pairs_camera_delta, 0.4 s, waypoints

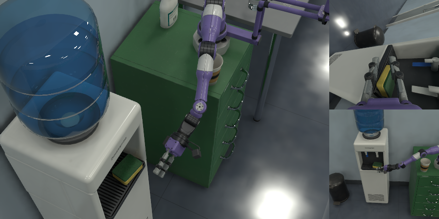R -16 210 1525, -53 84 -12, -46 -41 -79, 22. Camera 1432, -2 -60 -80

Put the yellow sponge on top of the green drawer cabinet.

position x=-41 y=-2 z=+24 rotation rx=-3.4 ry=+8.3 rz=+5.0
